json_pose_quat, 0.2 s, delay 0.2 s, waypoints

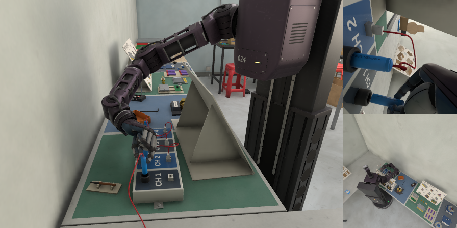R 486 18 98, 39 74 -54, -80 57 21, 4, tips 13 27 105, 13 50 106, 5 38 53, -9 36 47, -18 35 43. Base. Camera 681 497 460, -46 -79 -41, -86 50 0
{"arm": {"position": [0.486, 0.018, 0.098], "rotation": [0.374, -0.357, 0.803, 0.297], "gripper": 0.004, "thumb": [0.013, 0.027, 0.105], "index": [0.013, 0.050, 0.106], "middle": [0.005, 0.038, 0.053], "ring": [-0.009, 0.036, 0.047], "little": [-0.018, 0.035, 0.043]}, "base": [0.000, 0.000, 0.000]}

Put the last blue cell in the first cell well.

{"arm": {"position": [0.485, 0.018, 0.092], "rotation": [0.399, -0.358, 0.788, 0.302], "gripper": 0.000, "thumb": [0.014, 0.036, 0.102], "index": [0.014, 0.041, 0.103]}}
